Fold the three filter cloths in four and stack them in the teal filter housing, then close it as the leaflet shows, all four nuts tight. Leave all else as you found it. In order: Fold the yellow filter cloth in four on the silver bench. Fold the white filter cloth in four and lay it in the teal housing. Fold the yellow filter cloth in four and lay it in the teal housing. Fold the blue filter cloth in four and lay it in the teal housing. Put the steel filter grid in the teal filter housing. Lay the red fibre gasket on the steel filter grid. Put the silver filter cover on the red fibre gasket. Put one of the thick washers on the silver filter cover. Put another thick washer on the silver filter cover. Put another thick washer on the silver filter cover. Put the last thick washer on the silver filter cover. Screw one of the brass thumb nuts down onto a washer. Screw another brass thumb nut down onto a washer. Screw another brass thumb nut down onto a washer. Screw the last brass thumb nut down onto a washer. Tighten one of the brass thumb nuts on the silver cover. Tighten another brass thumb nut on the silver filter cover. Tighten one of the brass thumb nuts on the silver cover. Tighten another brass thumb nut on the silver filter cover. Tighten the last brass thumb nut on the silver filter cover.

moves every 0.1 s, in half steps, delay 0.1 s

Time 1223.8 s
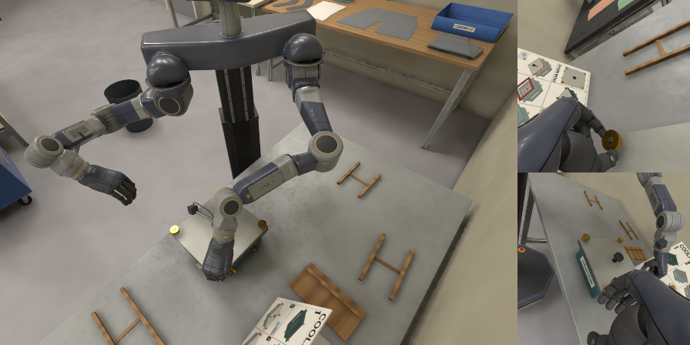C550 R382670376499600500600501494040t515519624i521574626m504574625r487575622l472576609e359647444 L458700323501600500534500594008t517469624i515435625m507457567r491460560l479459554e538638382

Lm500500497r499499498l500499498
hold
Lm499499498r500499499l500499499
hold
Lt499470487r500499499l500500499
hold
L492498506500506502500
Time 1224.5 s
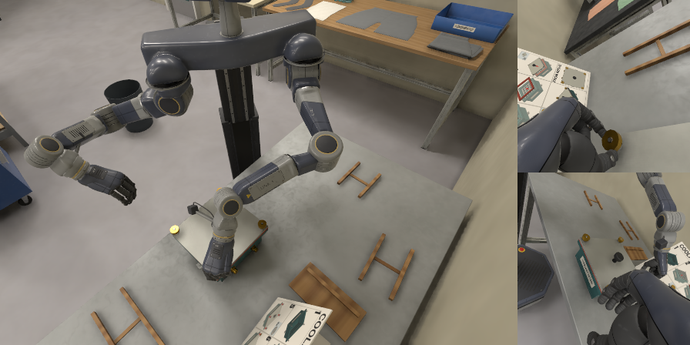C550 R382670376499600500600501494040t515519624i521574626m504574625r487575622l472576609e359647444 L458700323501600500534500594009t517469624i515435625m506456562r490459557l478458551e538638382

L490498506500510502500r500498499
L488496508500512502500
L486496509500512502500
L484498509500512502500
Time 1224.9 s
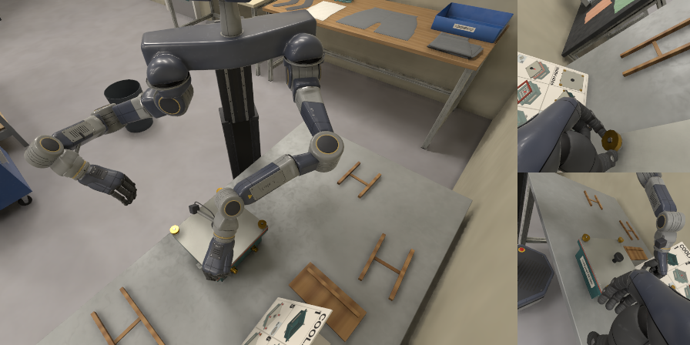C550 R382670376499600500600501494040t515519624i521574626m504574625r487575622l472576609e359647444 L458700323501600500538500592009t517469624i515435625m506456562r490457556l478458551e539638382

L482498511500514502500
L480496513500514502500
L478498513500512502500
L478498513500510502500t497470487i506531486
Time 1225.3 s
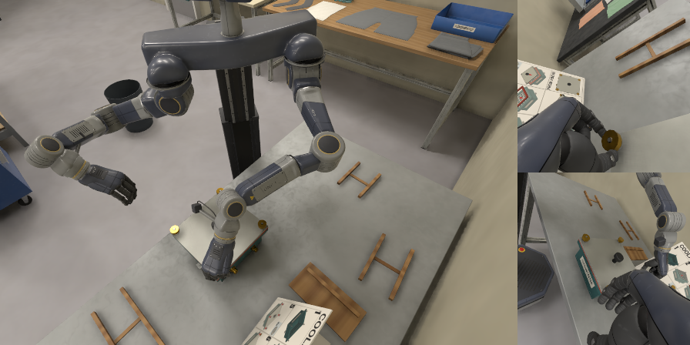C550 R383670376499600500600501494040t515519624i521574626m504574625r487575622l472576609e359647444 L458700323501600500543500590009t518469624i515434625m506456562r490457556l478458551e539638382

hold
hold
Lt498465483i507536482
Lt499461479i508540478
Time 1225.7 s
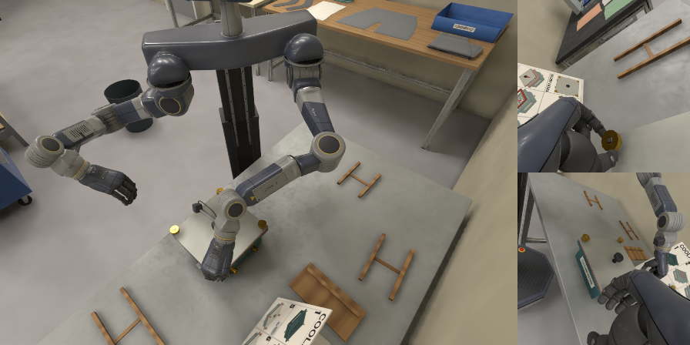C550 R383670376499600500600501494040t515519624i521574626m504574625r487575622l472576609e359647444 L458700323502600499546500589009t517469624i515434625m506456562r490457556l478458551e539638382

Lt500460479
Li508541477
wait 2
L477496515502508504500
L475496515502512504500
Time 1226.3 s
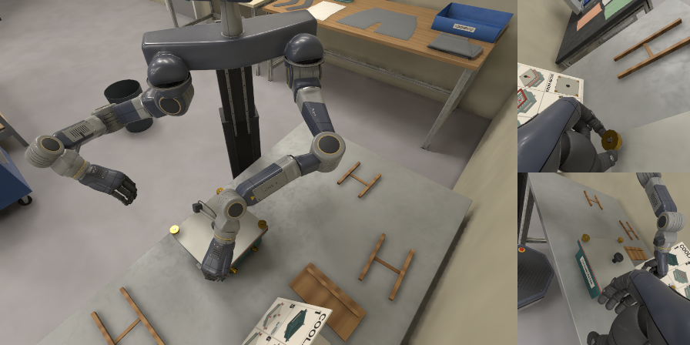C550 R383670376499600500600501494040t515519624i521574626m504574625r487575622l472576609e359647444 L458700323502600499545500589009t517468624i515435625m506456562r490457556l478458551e539638382

L473498517500514504500
L473498519500512504500t504460478i508540478
L471496519500512502500
L469496521502514502500
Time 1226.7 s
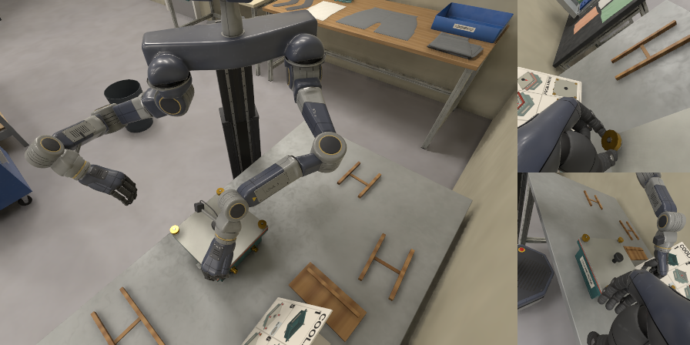C550 R383670376499600500600501494040t515519624i521574626m504574625r487575622l472576609e359647444 L458700323501600499549500587008t517468624i515434625m506456562r490457556l478458551e540639382

hold
hold
hold
L467496521500510504500
